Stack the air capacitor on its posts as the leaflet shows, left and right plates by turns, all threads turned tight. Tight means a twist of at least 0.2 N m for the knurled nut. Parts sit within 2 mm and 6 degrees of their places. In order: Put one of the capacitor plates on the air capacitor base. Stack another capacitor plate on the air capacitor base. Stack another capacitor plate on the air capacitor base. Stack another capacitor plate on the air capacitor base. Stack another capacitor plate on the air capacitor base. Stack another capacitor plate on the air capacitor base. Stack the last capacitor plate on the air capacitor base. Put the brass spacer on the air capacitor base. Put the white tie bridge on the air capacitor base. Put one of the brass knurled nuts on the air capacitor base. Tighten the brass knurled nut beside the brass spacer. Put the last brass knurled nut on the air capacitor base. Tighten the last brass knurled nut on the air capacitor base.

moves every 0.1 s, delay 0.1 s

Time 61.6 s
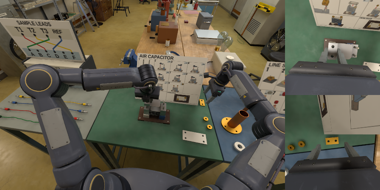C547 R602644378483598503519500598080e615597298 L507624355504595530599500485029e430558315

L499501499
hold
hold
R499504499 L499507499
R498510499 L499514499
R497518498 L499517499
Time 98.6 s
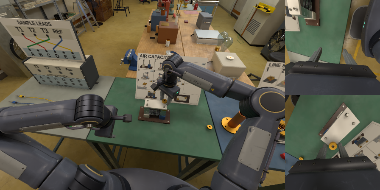C547 R531626355500600500429500571037e592572306 L470622314508595529487530406070e388572287

R500500499500444500500
R500500499500451500478
R501499499500472500500
R501499499500489500500
hold
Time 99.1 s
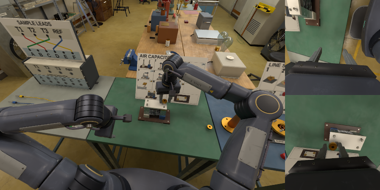C547 R531626355500600500400500490034e593578308 L470622314508595529487530406070e388572287

hold
hold
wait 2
R502499499500520499500
R502499499500540499500
R502499499500554499500e497490496
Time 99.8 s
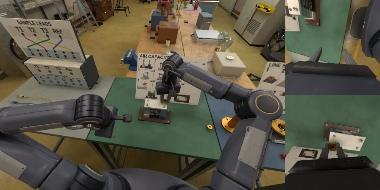C547 R531626355500600500400500506025e593576307 L470622314508595529487530406070e388572287

R502499499500559499500
R502499499500562499500
R502499499500563499500
R502499499500564499500
R503499499500565500500
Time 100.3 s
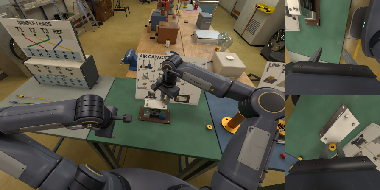C547 R531627355500600500445500584024e591571305 L470622314508595529487530406070e388572287

R503499499500565500500
R503499498500565499500
R503499498500563499500
R503499498500562499500
R503499498500563500500
